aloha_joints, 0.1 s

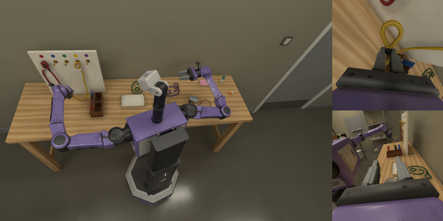R joints 127 115 71 117 137 94 -96, 354 -333 306, 20 98 -6, 98 -20 0, 42. L joints 102 81 87 95 73 75 18, 587 441 167, 55 -16 -82, 31 -87 38, 16. Torso joints 658. Base. Camera -456 306 1283, 47 -33 -82, -44 -89 11
[1.781, 1.412, 1.514, 1.660, 1.274, 1.300, 0.319, 0.17, 2.215, 2.015, 1.246, 2.033, 2.389, 1.632, -1.682, 0.45, 0.658, 0.000, 0.000, 0.000]

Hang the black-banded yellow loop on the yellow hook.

[1.810, 1.542, 1.556, 1.906, 1.301, 0.966, 0.245, 0.00, 2.215, 2.014, 1.247, 2.033, 2.388, 1.631, -1.681, 0.45, 0.658, 0.000, 0.000, 0.000]
